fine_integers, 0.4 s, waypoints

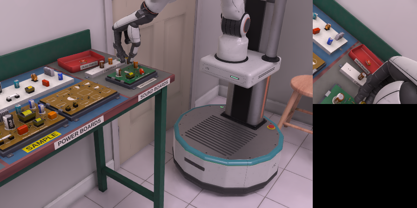R 733 -42 898, 0 -2 -100, 19 -98 2, 6, tips 21 52 177, 34 79 179, 9 81 178, -14 59 81, -31 59 74. Camera 1552 881 1377, -64 -60 -48, -69 72 1
73349,-4177,89829,31059,2924,38,649,2098,5223,17675,3430,7907,17917,880,8099,17765,-1379,5876,8124,-3085,5900,7383

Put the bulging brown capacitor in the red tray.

73313,-4186,90236,31064,2924,10,0,2306,6927,17160,3175,6823,17499,820,7321,17408,-1493,6094,7948,-3052,5927,7272
